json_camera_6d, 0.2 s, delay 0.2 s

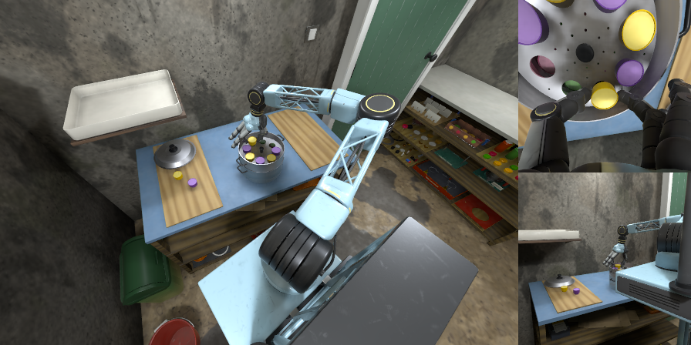R -37 -178 1095, -14 58 80, -94 17 -29, 43, tips 0 -35 176, 30 111 167, 0 31 178, -30 112 168. Camera 926, 0 -61 -80
{"arm": {"position": [-0.037, -0.178, 1.095], "rotation": [0.300, 0.795, -0.527, -0.944, 0.167, -0.286], "gripper": 0.043, "thumb": [0.000, -0.035, 0.176], "index": [0.030, 0.111, 0.167], "middle": [0.000, 0.031, 0.178], "ring": [-0.030, 0.112, 0.168]}}

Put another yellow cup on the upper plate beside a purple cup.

{"arm": {"position": [-0.037, -0.175, 1.100], "rotation": [0.300, 0.796, -0.525, -0.944, 0.167, -0.285], "gripper": 0.046, "thumb": [0.000, -0.037, 0.176], "index": [0.030, 0.112, 0.167], "middle": [0.000, 0.033, 0.178], "ring": [-0.030, 0.113, 0.167]}}
